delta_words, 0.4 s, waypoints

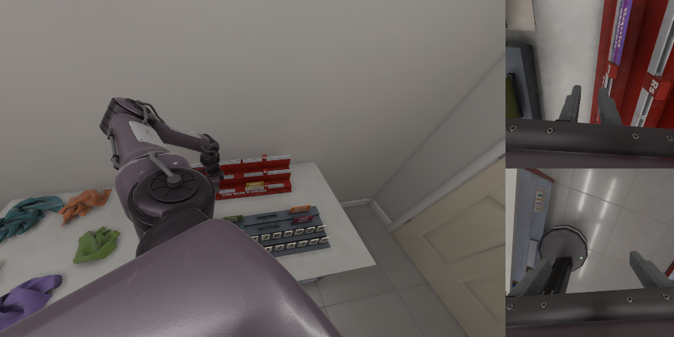R 465 398 -161, 0 100 0, 55 0 -84, 110. L -184 702 526, 0 100 0, -13 0 99, 24. Base. Head 57 46. Camera 842, 0 73 69, 100 0 0

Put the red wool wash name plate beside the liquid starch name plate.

R left 1 tipaway 0 L right 140 up 2 near 46 tipaway 0 B500500500 E500500
